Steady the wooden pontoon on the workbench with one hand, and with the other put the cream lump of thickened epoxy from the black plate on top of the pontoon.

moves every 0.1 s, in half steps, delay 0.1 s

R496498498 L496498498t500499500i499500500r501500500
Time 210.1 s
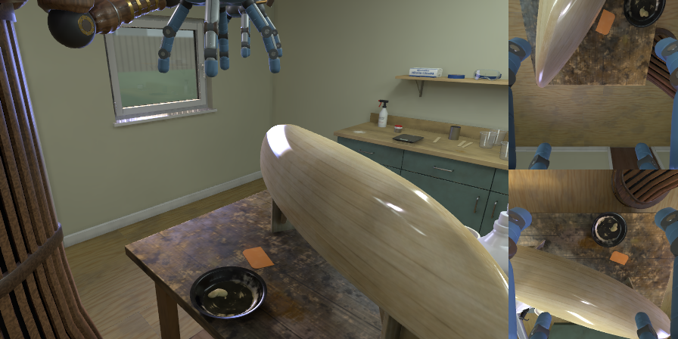C520 R485509424500600500501500600195t500390679i609500679m500609679r391500679e441452330 L495503547500600500499500400195t500610679i610500679m500390679r390500679e417448615

R496506501500502500500t500506500i494500500m500494500r506500500 L502498496t500494500i494500500m500506500r506500500
R494518508500504500500t500512500i489500500m500489500r511500500 L510500493500498500500t500488500i488500500m500512500r512500500
R494532517500506500500t500511500i489500500m500489500r511500500 L520502490500494497500t500489500i488500500m500512500r512500500
R493546522500508500500t500509500i489500500m500489500r511500500 L529506487500492497500t500491500i489500500m500511500r511500500
R492562527500510500500t500506500i489500500m500489500r511500500e522524515 L537512485499494499500t500494500i489500500m500511500r511500500
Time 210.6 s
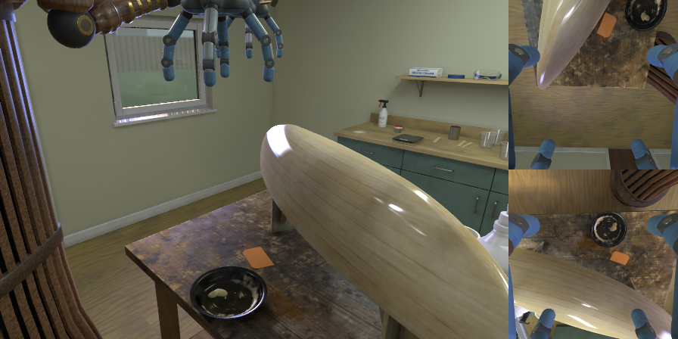C520 R484513426500600500504500600179t500401679i599500679m500599679r401500679e443454331 L498504546500600500501500400178t500599679i599500679m500401679r401500679e419449614

R489574532501510499500t500505500i489500500m500489500r511500500e523528517 L542518481497494497500t500495500i489500500m500511500r511500500
R487580533501510499500t500505500i489500500m500489500r511500500e527536521 L543524479499492496500t500495500i489500500m500511500r511500500
R487582533501510499500t500507500i489500500m500489500r511500500e529542522 L542528478500492494500t500493500i489500500m500511500r511500500
R489584532501510499500t500508500i489500500m500489500r511500500e529544525 L539534480500494497500t500492500i489500500m500511500r511500500
R489584529500510500500t500508500i489500500m500489500r511500500e529546525 L538536482500494497500t500491500i489500500m500511500r511500500
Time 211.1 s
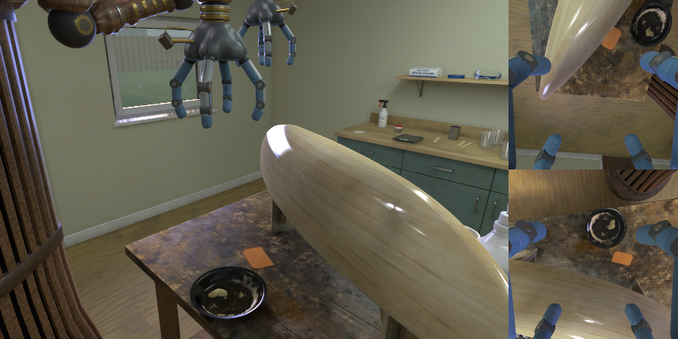C520 R482534436500600500514500599153t500410679i583500679m500583679r417500679e450462336 L510510541502600499508499400153t500589679i583500679m500417679r417500679e428452609

R489584526500510500500t500508500i489500500m500489500r511500500e527550527 L535538482499492496500t500491500i490500500m500510500r510500500
R490586528501510499500t500509500i489500500m500489500r511500500e523548522 L533540483499492496500t500491500i495500500m500505500r505500500
R489586526501510499500t500509500i488500500m500488500r512500500 L532542482499494496500t500491500i497500500m500504500r503500500
R490584525501510499500t500509500i488500500m500488500r512500500 L532542484499492496500t500492500
R492586524501510499500t500509500i488500500m500488500r512500500 L529544484499492496500t500496500i489500499m500511499r511500499e529526481
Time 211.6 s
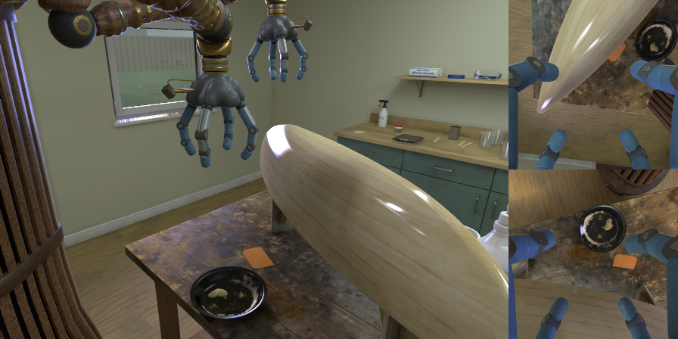C520 R480561445500600500525501597120t500425679i565500679m500565679r435500679e457475343 L522523536505600498516497401125t500574679i571500679m500429679r429500679e437458604

R491586522501510499500t500511500i487500500m500487500r513500500 L529544484499494496500t500499500i499500500m500501500r501500500e525522483
R491586522501510499500t500512500i487500500m500487500r513500500 L528546486499494496500t500496499i495500499m500504499r505500499
R491588522500510500500t500512500i487500500m500487500r513500500e514552528 L525548488499492496500t500498499i504500500m500495500r495500500
R491588519500510500500t500513500i487500500m500487500r513500500 L526548490499492496500t500499500i503500500r497500500
R492586518500510497500t500513500i488500500m500488500r512500500 L524548491500492497500
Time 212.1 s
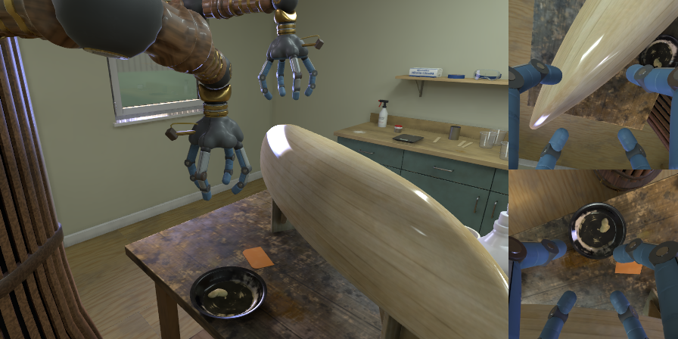C520 R478586452499600500535501594085t500442679i547500679m500547679r453500679e462490351 L531537533507600497523496403116t500569678i567500678m500433679r433500678e443465600

R492588518500510497500t500513499i494500499m500494499r506500499 L520548492500492497500
R494588517501510499500t500513499i495500499m500495499r505500499e503558527 L519542494499494496500
R494588514501510499500t500502499i497500499m500497499r503500499e500558527 L514536495499494496500
R492588515501510499500t500505498i487500496m500487496r512500496e497562527 L511532498
R492588512501510499500t500502500i499500500m500499500r501500500e495560524 L509528498500498497500
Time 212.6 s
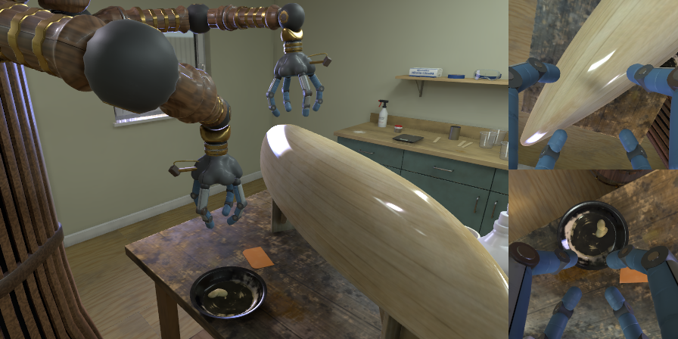C520 R477611457500600500544501590059t500458678i536500678m500536678r464500678e463507358 L538549532509600497529494405120t500570679i569500679m500430679r431500679e447473598

R494588511501510499500t500503501e493558525 L506522497
R495590510501508499500t500502501e492558527 L503518497
R495588510501506499500t500503501e490558528 L503512497500500500500
R494588508501504499500t500507497i490500496m500490496r510500496e489556529 L501506499
R494590505t500502500i501500500m500501500r499500500e487554531
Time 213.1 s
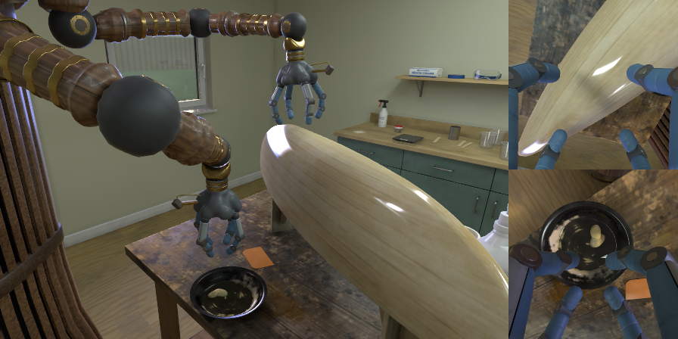C520 R476637461499600500551500586053t500463679i535500678m500535678r465500678e461523366 L540555532510599497530494405120t500570679i569500679m500430679r431500679e448477597

R496584504i502500501m500502501r498500501
R497574503
R497560500
R497550500e492526521
R499538499
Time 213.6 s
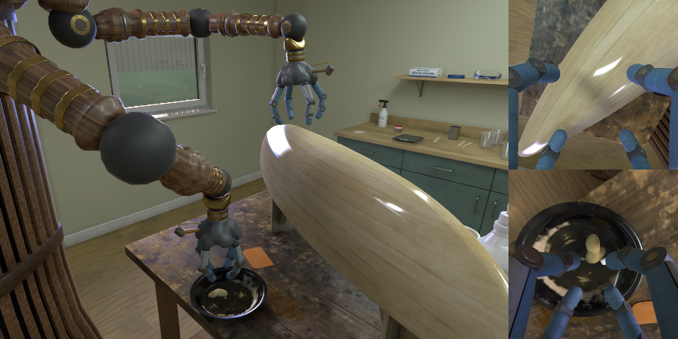C520 R476657462499600500551500586052t500464679i535500679m500536679r464500679e457536372 L540555533510599497530494405120t500570679i569500679m500430679r431500679e448477597

R496528498
R497514497
R499504499
L496496496
hold
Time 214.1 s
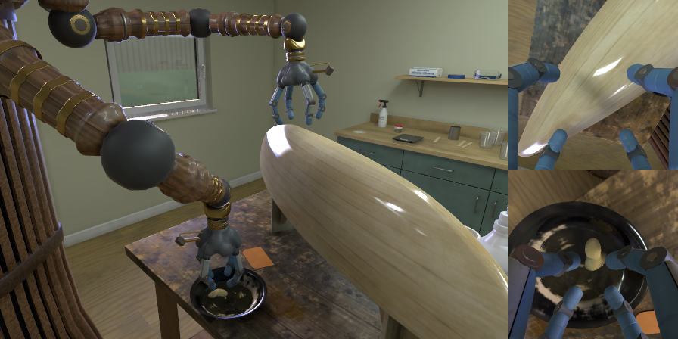C520 R476664462500600500551500586052t500464679i536500679m500536679r464500679e456539375 L540555532510599497530494405120t500570679i569500679m500430679r431500679e448477597

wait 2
R497498497
R496496496 L494496497
hold
L496496496
hold
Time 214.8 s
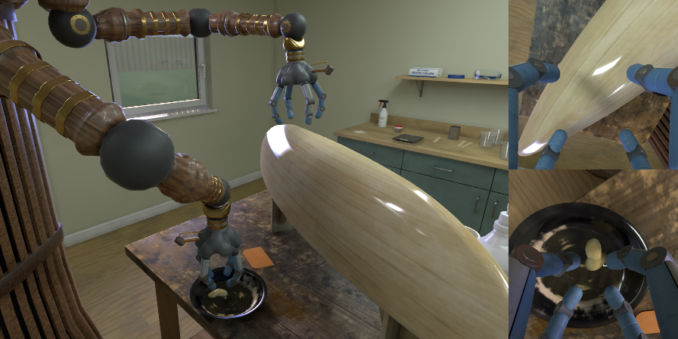C520 R476664462500600500551500586052t500464679i536500679m500536679r464500679e456539374 L540555532510599497530494405120t500570679i569500679m500430679r431500679e448477597

hold
R497512500 L499506499
R497528500 L499516499
R497536497499500499500 L499522499
R497538497 L499522499e507510490
R497532497500500500500e496516520 L497518497
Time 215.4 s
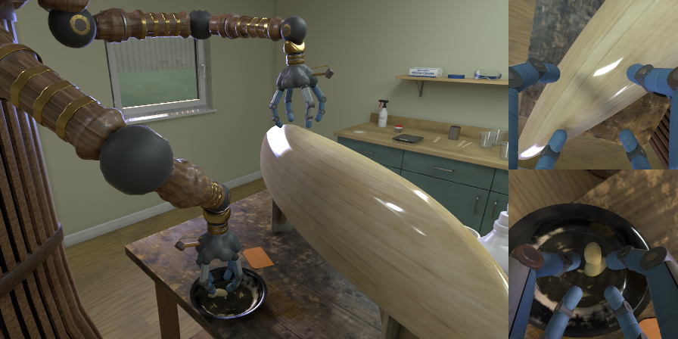C520 R476669462500600500551500586052t500464679i536500679m500536679r464500679e454543376 L540558532510599497530494405120t500570679i569500679m500430679r431500679e448479596

R496522498 L496512496e509514492
R500510497 Le506516495
L496506498
hold
Lm499500501
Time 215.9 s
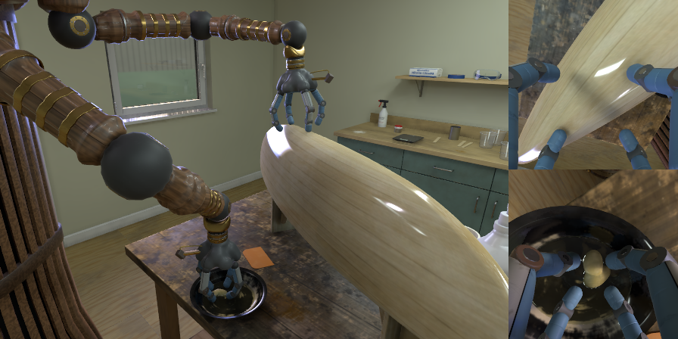C520 R475675462500600500551500586052t500464679i536500679m500536679r464500679e454545378 L540561532510599498530495405120t500570679i569500679m501430678r431500679e449479596

hold
Lm498500502
hold
L497504497m498499502
R499502499
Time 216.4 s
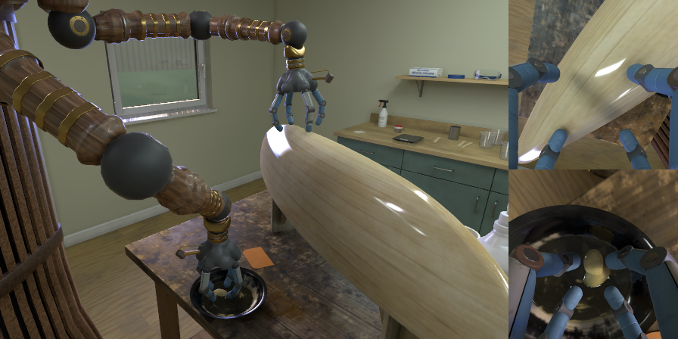C520 R475675462500600500551500586052t500464679i536500679m500536679r464500679e454545378 L540560532510599498529495405119t500570679i569500679m500431679r431500679e449479596

R499504499 L497502497
R499504499
L494502497
hold
Rt500505500i495500500m500496500r505500500 L497502497m498498500
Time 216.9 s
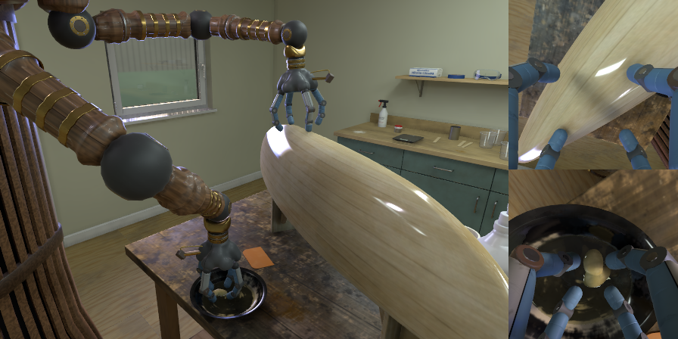C520 R476675462500600500551500586052t500464679i536500679m500535679r464500679e453546379 L540560532510600498529496405119t500570679i569500679m500431679r431500679e449479595

Rt500510500i490500500m500490500r510500500 L497502497
R497504497t500512500i488500500m500488500r512500500
Rt500512500i488500500m500488500r512500500
Rt500512500i488500500m500488500r512500500
R497504497t500507500i493500500m500494500r506500500 L496504498
